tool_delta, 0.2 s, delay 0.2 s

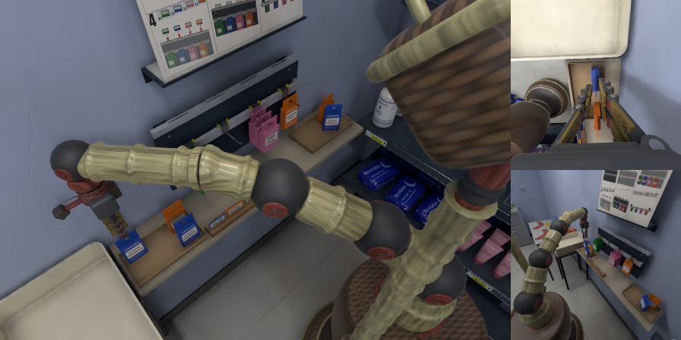R -383 778 455, 0 100 0, -66 0 75, 15. Base. Camera 935, -3 77 64, 100 3 0

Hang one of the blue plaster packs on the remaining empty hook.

R499501522500500501485 B500500500
